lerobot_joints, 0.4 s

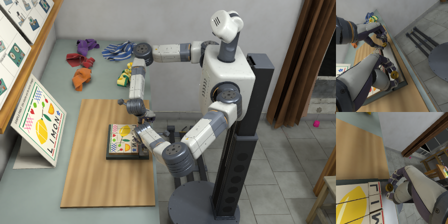R joints 82 14 -110 96 98 -101 -151, 394 -84 861, -1 0 -100, -58 -81 0, 27, tips 15 26 124, 24 68 125, 6 68 125, -10 39 65, -22 39 60. L joints 77 49 -107 116 86 -36 -27, 395 87 859, 0 1 -100, -2 100 1, 26, tips 15 -26 125, 24 -68 125, 7 -68 125, -10 -40 66, -22 -39 59. Torso joints 727. Base. Camera 471 1317 2029, -11 -79 -61, -99 8 7
{"right_j1.pos": 81.7, "right_j2.pos": 13.6, "right_j3.pos": -109.9, "right_j4.pos": 95.6, "right_j5.pos": 97.8, "right_j6.pos": -101.4, "right_j7.pos": -150.7, "right_grip.pos": 28, "right_thumb_x.pos": 15.0, "right_thumb_y.pos": 25.7, "right_thumb_z.pos": 124.2, "right_index_x.pos": 23.6, "right_index_y.pos": 67.9, "right_index_z.pos": 125.3, "right_middle_x.pos": 6.1, "right_middle_y.pos": 67.5, "right_middle_z.pos": 125.0, "right_ring_x.pos": -9.6, "right_ring_y.pos": 39.4, "right_ring_z.pos": 65.0, "right_little_x.pos": -21.5, "right_little_y.pos": 39.2, "right_little_z.pos": 59.6, "left_j1.pos": 77.0, "left_j2.pos": 49.2, "left_j3.pos": -107.1, "left_j4.pos": 116.4, "left_j5.pos": 86.5, "left_j6.pos": -36.1, "left_j7.pos": -27.4, "left_grip.pos": 27, "left_thumb_x.pos": 14.9, "left_thumb_y.pos": -26.5, "left_thumb_z.pos": 124.8, "left_index_x.pos": 24.0, "left_index_y.pos": -67.6, "left_index_z.pos": 125.3, "left_middle_x.pos": 6.6, "left_middle_y.pos": -67.8, "left_middle_z.pos": 125.5, "left_ring_x.pos": -9.8, "left_ring_y.pos": -40.3, "left_ring_z.pos": 66.2, "left_little_x.pos": -21.7, "left_little_y.pos": -39.4, "left_little_z.pos": 59.3, "t1.pos": 727.4, "forward.pos": 0.0, "left.pos": 0.0, "turn_left.pos": 0.0}

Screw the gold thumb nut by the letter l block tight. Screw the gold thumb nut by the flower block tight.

{"right_j1.pos": 83.8, "right_j2.pos": 10.9, "right_j3.pos": -114.7, "right_j4.pos": 101.9, "right_j5.pos": 87.2, "right_j6.pos": -101.9, "right_j7.pos": -165.9, "right_grip.pos": 28, "right_thumb_x.pos": 14.4, "right_thumb_y.pos": 26.0, "right_thumb_z.pos": 124.1, "right_index_x.pos": 23.6, "right_index_y.pos": 68.0, "right_index_z.pos": 125.2, "right_middle_x.pos": 6.0, "right_middle_y.pos": 67.6, "right_middle_z.pos": 124.9, "right_ring_x.pos": -9.6, "right_ring_y.pos": 40.5, "right_ring_z.pos": 65.7, "right_little_x.pos": -21.3, "right_little_y.pos": 39.2, "right_little_z.pos": 59.7, "left_j1.pos": 60.0, "left_j2.pos": 52.7, "left_j3.pos": -92.0, "left_j4.pos": 124.4, "left_j5.pos": 50.0, "left_j6.pos": -43.6, "left_j7.pos": 16.5, "left_grip.pos": 27, "left_thumb_x.pos": 15.1, "left_thumb_y.pos": -26.5, "left_thumb_z.pos": 124.8, "left_index_x.pos": 24.0, "left_index_y.pos": -67.4, "left_index_z.pos": 125.3, "left_middle_x.pos": 6.6, "left_middle_y.pos": -67.7, "left_middle_z.pos": 125.5, "left_ring_x.pos": -9.9, "left_ring_y.pos": -40.4, "left_ring_z.pos": 66.0, "left_little_x.pos": -21.4, "left_little_y.pos": -38.6, "left_little_z.pos": 58.6, "t1.pos": 728.3, "forward.pos": 0.0, "left.pos": 0.1, "turn_left.pos": 0.0}
